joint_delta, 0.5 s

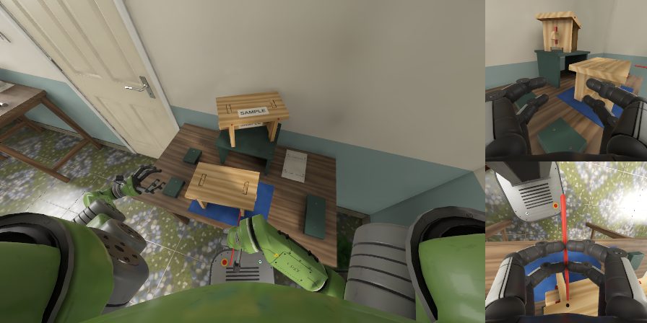R joints -60 -46 41 122 139 127 118, 191 29 155, 6 25 -97, 20 94 26, 0, tips 18 -9 130, 18 8 130, -18 8 130, -18 -9 130. L joints 56 35 14 11 139 -154 32, 466 381 174, 45 -90 0, -90 -45 1, 56, tips 18 36 136, 18 -36 136, -18 -37 147, -18 38 146. Torso joints 778. Base. Camera 102 1 832, 55 -1 -83, -1 -100 0

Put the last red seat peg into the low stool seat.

R558505511488511513451499t500502499i500496497m500496497r500505497 L500500500500500500500501t500499500i500500500m500500500r500500500 B500500500
